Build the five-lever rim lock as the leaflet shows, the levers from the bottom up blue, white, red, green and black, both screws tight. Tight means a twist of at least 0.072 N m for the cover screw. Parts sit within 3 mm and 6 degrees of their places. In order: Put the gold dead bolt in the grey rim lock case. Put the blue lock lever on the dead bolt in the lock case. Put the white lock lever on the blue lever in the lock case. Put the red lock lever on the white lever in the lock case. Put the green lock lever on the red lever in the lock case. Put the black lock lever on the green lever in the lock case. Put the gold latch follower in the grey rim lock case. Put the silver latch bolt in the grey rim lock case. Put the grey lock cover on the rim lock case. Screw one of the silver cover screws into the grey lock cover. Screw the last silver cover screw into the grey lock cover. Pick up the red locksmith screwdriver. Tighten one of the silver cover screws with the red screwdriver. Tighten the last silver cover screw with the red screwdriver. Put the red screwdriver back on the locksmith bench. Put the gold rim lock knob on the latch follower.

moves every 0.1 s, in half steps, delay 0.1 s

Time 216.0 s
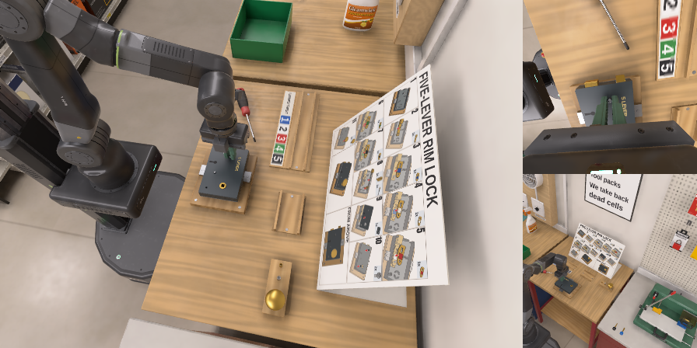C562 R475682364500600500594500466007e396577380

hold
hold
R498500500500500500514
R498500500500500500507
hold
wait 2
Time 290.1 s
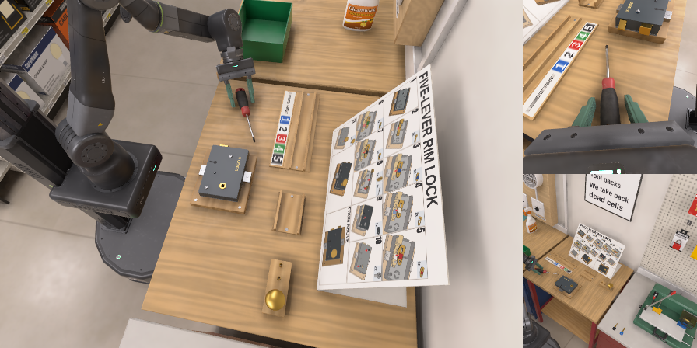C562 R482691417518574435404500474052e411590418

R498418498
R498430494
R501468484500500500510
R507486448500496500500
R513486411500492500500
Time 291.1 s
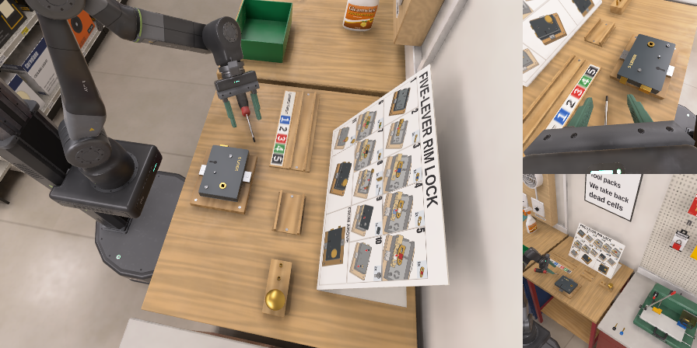C562 R487676385523576439406500465062e402580398

R517492381502490500500
R517494381502490500500
R517494381502490500500
R517494381502490500500
R517492381502490500500
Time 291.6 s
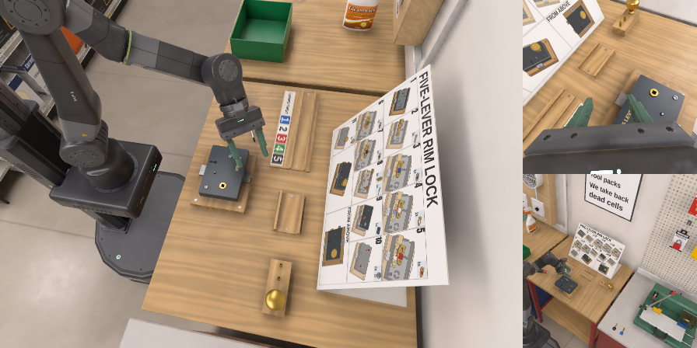C562 R492675353527578443410500456062e400578386

R517492381500490500500
R519494381500490500500
R519494381502490502500
R519494381502490500500
R519492381500490500500
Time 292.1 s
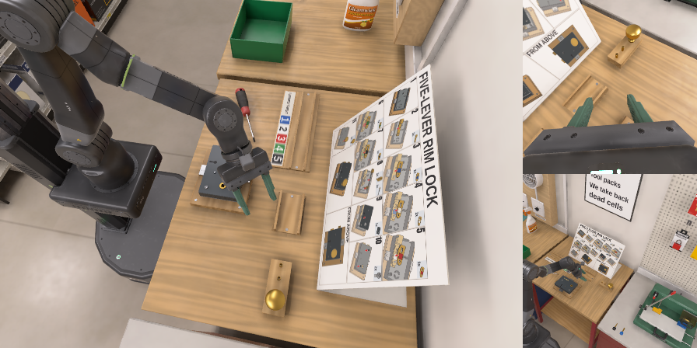C562 R497673321531579448414500448062e403579375

R519492381500490500500
R519492381502490500500
R517494381502492500500
R517494381500492500500
R516494385500490502500
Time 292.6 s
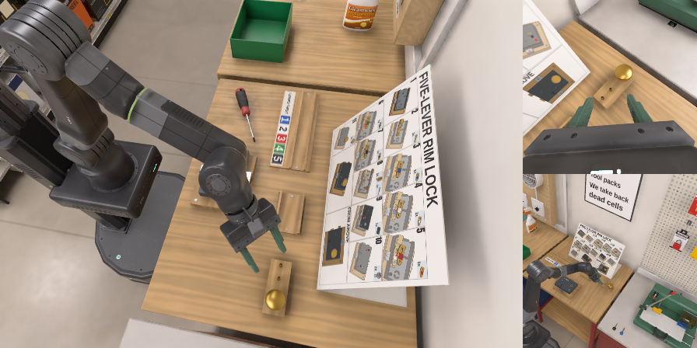C562 R502672288535580452419500441062e411583362

R513494409500492502500
R509494438500496500500
R504494472500498498500
R500498492
hold
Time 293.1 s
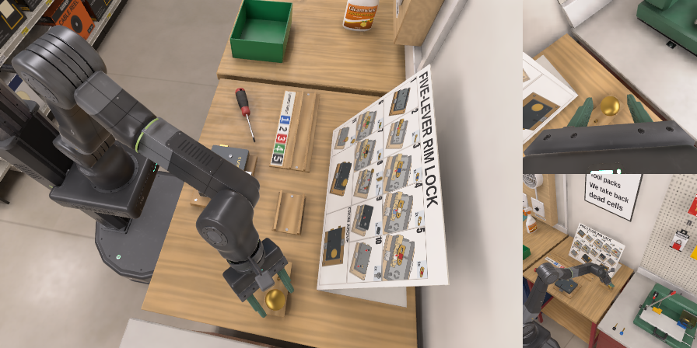C562 R505671270537581455423500437062e418589352

hold
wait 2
R500496504
R500496506
hold
hold
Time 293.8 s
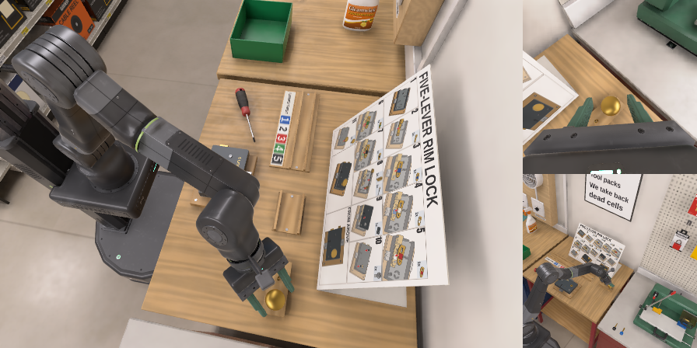C562 R505671271537581454422500437062e417589352

hold
R498510502
R496522504
R496530502
R498530502
R498528502
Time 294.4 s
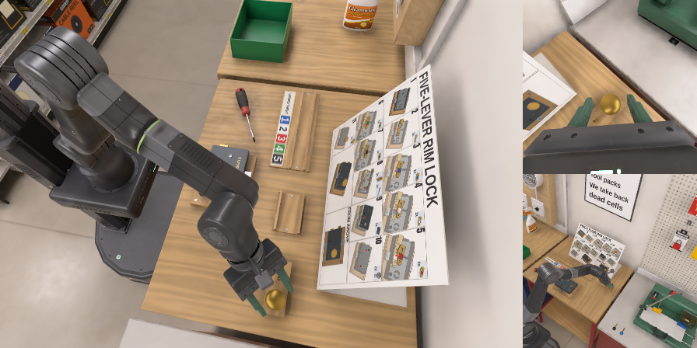C562 R505675271537581454422500437062e419589351

R500522502
R500514502
R498506502
R498502502
hold
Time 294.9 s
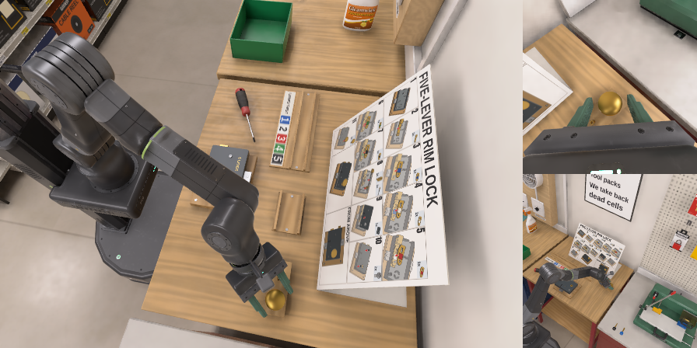C562 R505681271537581454422500437062e420591350

hold
R498498502500500500460
R498498502500500500460
R498498502500500500460
R498498502500500500460
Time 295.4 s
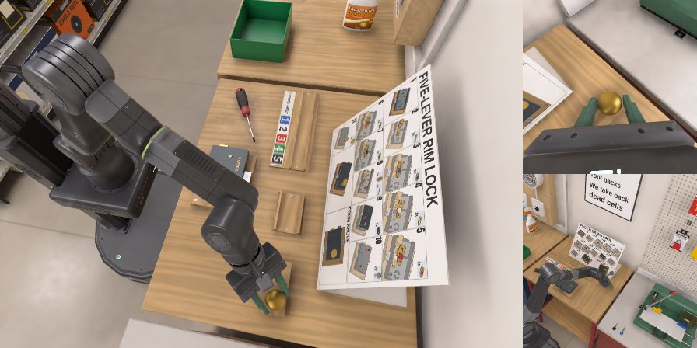C562 R505681271537581455422500437042e420591350

R498498502500500500490
R498498502500500500490
R498498500500500500490
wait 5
R498490502
R498478502
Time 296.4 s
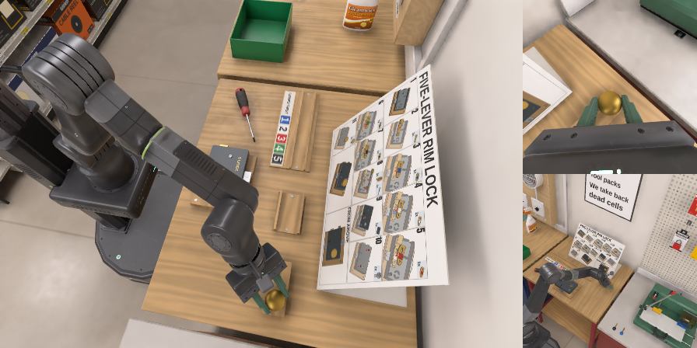C562 R505681271537581455422500437042e420591350

R500452502
R500432504
R496444508
R493470516
R479486547
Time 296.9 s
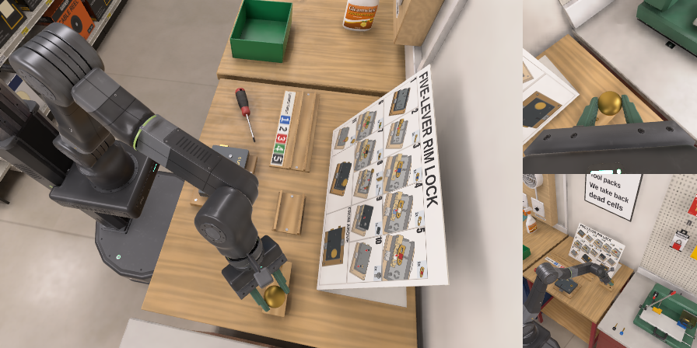C562 R504669271537581455422500437042e417588352

R464490580
R452490602
R450496605
R450498607
R450500607
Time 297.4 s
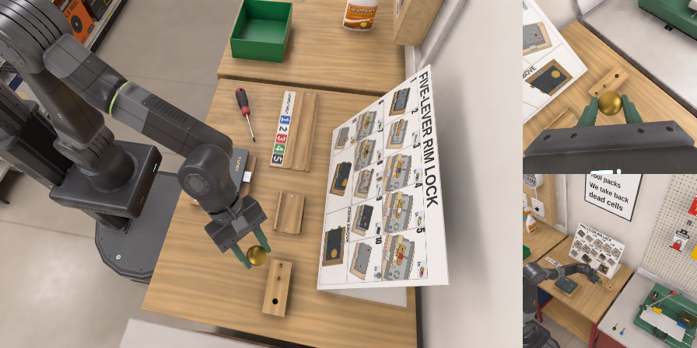C562 R494667294537581454422500437042e404580364

R450500607
R450498605
R450498605
R450500607
R450500607
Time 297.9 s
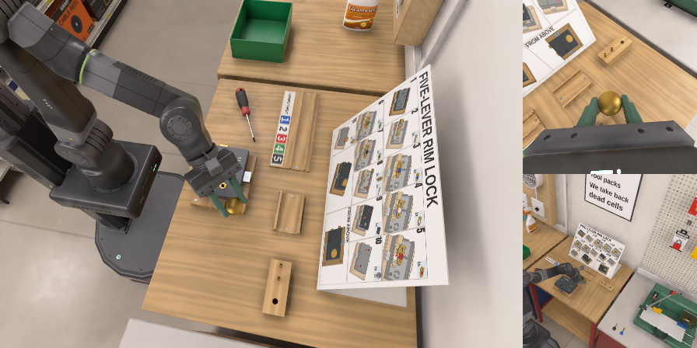C562 R480667323537581454422500437042e386575375

R454500600
R468504568
R484510533
R495508510
hold
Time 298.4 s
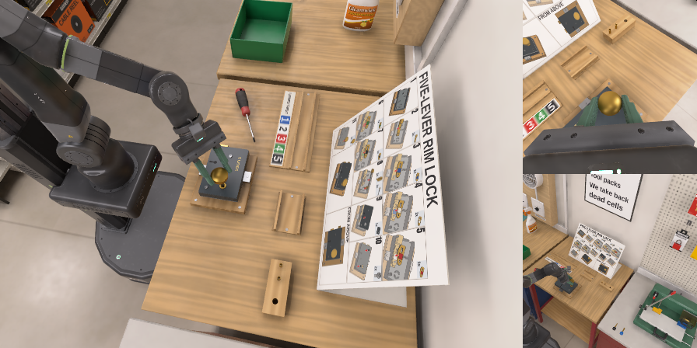C562 R472669341537581454422500437042e374573379

hold
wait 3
R502500498
hold
R500500500
hold
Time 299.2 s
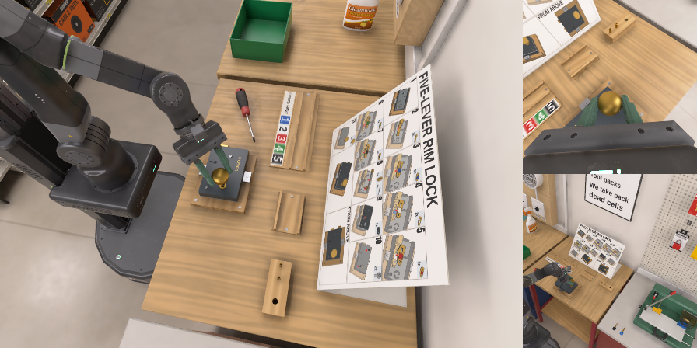C562 R472669341537581455422500437042e374573379

hold
R498500500
R498502502
R498506502
R498508500
R498512500
R500518500
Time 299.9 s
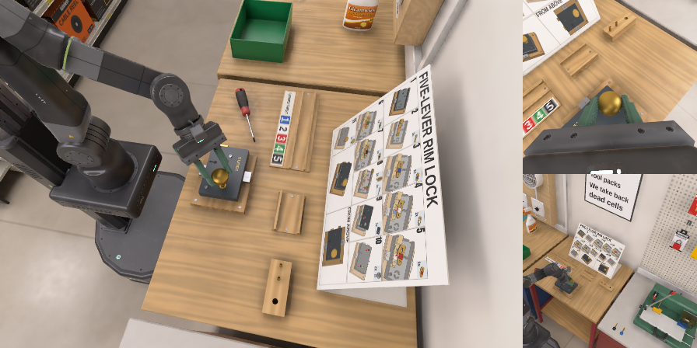C562 R472670341537581455423500437042e375573379

R500520500
R500520500
R498512500
R498506500
hold
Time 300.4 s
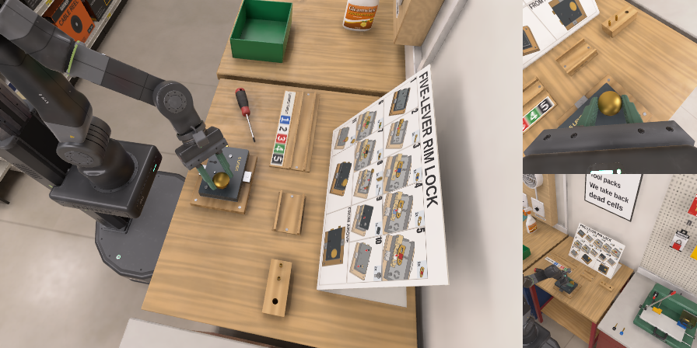C562 R472675341537581455423500437042e378574379

hold
R500500500500500500518
hold
hold
hold
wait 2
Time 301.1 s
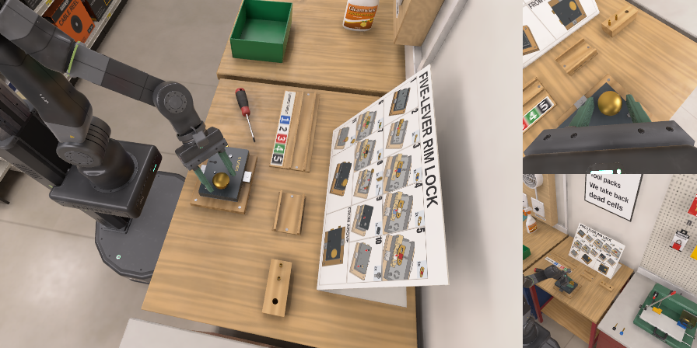C562 R472676341537581454422500437060e378574379

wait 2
R500480500
R498460504
R487436515
R476424529500500500540
R472432531500500500540
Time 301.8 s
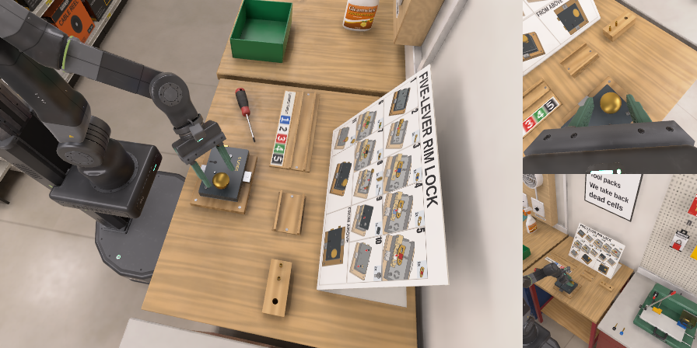C562 R471668342537581455422500437060e372573379

R476452527500500502540
R487476515500500502540
R496492506500500500540
R500500500500500500522
hold
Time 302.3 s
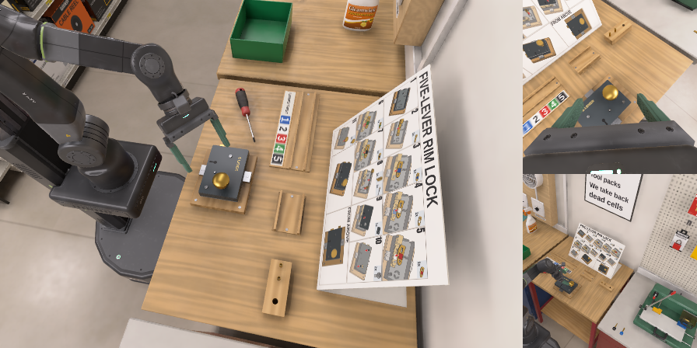C562 R466657348537581455423500437100e361573378

hold
hold
hold
hold
hold
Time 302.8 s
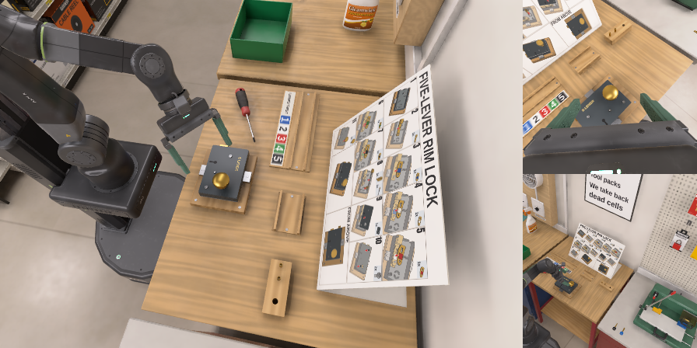C562 R466657348537581455423500437110e361573378

hold
hold
hold
hold
hold
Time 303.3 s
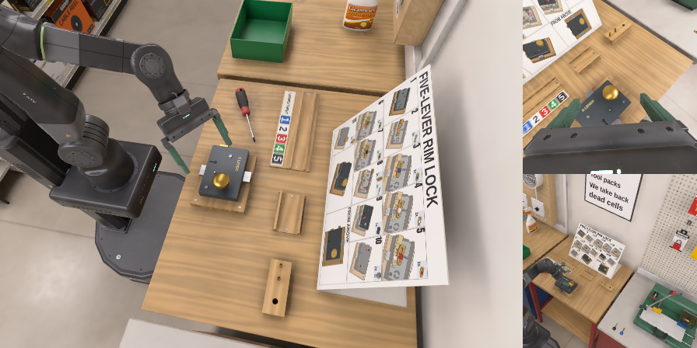C562 R466657348537581455423500437110e361573378

done
